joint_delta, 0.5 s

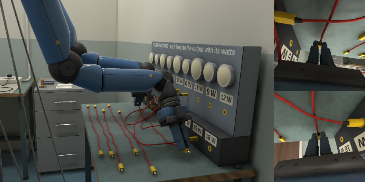R joints -6 11 76 -36 -83 85, 530 -300 41, 14 -57 -81, 97 24 0, 11. L joints -14 19 65 -34 -94 105, 529 234 42, -1 58 -81, -100 -1 0, 11. Torso joints 781. Base. Camera 186 -963 361, 27 94 -20, 96 -27 3

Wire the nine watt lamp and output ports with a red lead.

R500498507499494498489 L499498506499494499489 B500500500
